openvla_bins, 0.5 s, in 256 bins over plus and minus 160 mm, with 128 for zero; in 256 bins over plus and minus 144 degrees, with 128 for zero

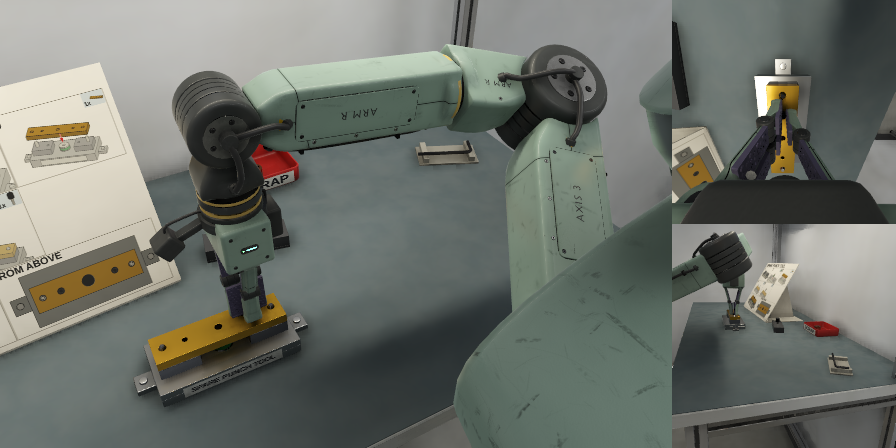R -101 94 702, 3 77 64, 46 56 -69, 4. Base. Camera 587, -2 -77 -64

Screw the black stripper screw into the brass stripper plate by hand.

128 128 128 128 131 131 31 128 128 128
